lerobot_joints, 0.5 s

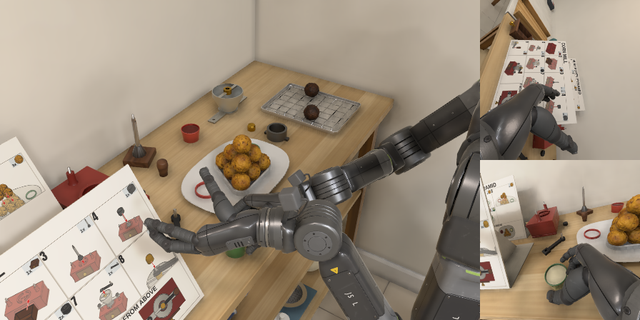R joints 39 -2 -72 93 -9 -64 116, 433 222 34, 19 74 -65, 97 -25 0, 44, tips 15 8 125, 15 89 125, 6 43 74, -10 40 66, -22 40 59. L joints 1 13 23 143 2 -63 124, 433 387 270, 97 -20 14, -24 -90 37, 96, tips 15 12 123, 21 -106 124, 4 -106 125, -13 -107 122, -28 -104 102. Torso joints 290. Base. Camera 45 801 772, 44 -66 -61, -84 -54 -1
{"right_j1.pos": 38.8, "right_j2.pos": -1.7, "right_j3.pos": -72.3, "right_j4.pos": 93.2, "right_j5.pos": -9.5, "right_j6.pos": -64.4, "right_j7.pos": 115.6, "right_grip.pos": 45, "right_thumb_x.pos": 15.0, "right_thumb_y.pos": 7.6, "right_thumb_z.pos": 124.6, "right_index_x.pos": 14.7, "right_index_y.pos": 89.4, "right_index_z.pos": 125.4, "right_middle_x.pos": 6.3, "right_middle_y.pos": 43.2, "right_middle_z.pos": 74.1, "right_ring_x.pos": -9.7, "right_ring_y.pos": 40.2, "right_ring_z.pos": 65.8, "right_little_x.pos": -21.8, "right_little_y.pos": 39.5, "right_little_z.pos": 59.1, "left_j1.pos": 0.8, "left_j2.pos": 12.9, "left_j3.pos": 22.6, "left_j4.pos": 143.4, "left_j5.pos": 2.1, "left_j6.pos": -62.9, "left_j7.pos": 124.1, "left_grip.pos": 100, "left_thumb_x.pos": 15.0, "left_thumb_y.pos": 12.0, "left_thumb_z.pos": 123.1, "left_index_x.pos": 21.1, "left_index_y.pos": -105.7, "left_index_z.pos": 124.2, "left_middle_x.pos": 4.0, "left_middle_y.pos": -106.2, "left_middle_z.pos": 125.3, "left_ring_x.pos": -12.5, "left_ring_y.pos": -106.9, "left_ring_z.pos": 121.5, "left_little_x.pos": -28.1, "left_little_y.pos": -104.4, "left_little_z.pos": 102.2, "t1.pos": 290.4, "forward.pos": 0.0, "left.pos": 0.0, "turn_left.pos": 0.0}

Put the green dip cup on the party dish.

{"right_j1.pos": 39.6, "right_j2.pos": -1.5, "right_j3.pos": -73.7, "right_j4.pos": 92.3, "right_j5.pos": -9.5, "right_j6.pos": -63.7, "right_j7.pos": 117.4, "right_grip.pos": 16, "right_thumb_x.pos": 15.0, "right_thumb_y.pos": 18.9, "right_thumb_z.pos": 124.7, "right_index_x.pos": 15.4, "right_index_y.pos": 72.2, "right_index_z.pos": 124.8, "right_middle_x.pos": 6.3, "right_middle_y.pos": 43.2, "right_middle_z.pos": 73.1, "right_ring_x.pos": -9.7, "right_ring_y.pos": 39.8, "right_ring_z.pos": 65.2, "right_little_x.pos": -20.8, "right_little_y.pos": 39.5, "right_little_z.pos": 58.1, "left_j1.pos": 0.9, "left_j2.pos": 12.9, "left_j3.pos": 22.6, "left_j4.pos": 143.5, "left_j5.pos": 2.1, "left_j6.pos": -63.0, "left_j7.pos": 124.2, "left_grip.pos": 100, "left_thumb_x.pos": 15.0, "left_thumb_y.pos": 11.9, "left_thumb_z.pos": 123.1, "left_index_x.pos": 21.1, "left_index_y.pos": -105.6, "left_index_z.pos": 124.2, "left_middle_x.pos": 4.0, "left_middle_y.pos": -106.2, "left_middle_z.pos": 125.3, "left_ring_x.pos": -12.6, "left_ring_y.pos": -106.9, "left_ring_z.pos": 121.5, "left_little_x.pos": -28.2, "left_little_y.pos": -104.3, "left_little_z.pos": 102.2, "t1.pos": 290.0, "forward.pos": 0.0, "left.pos": 0.1, "turn_left.pos": 0.0}
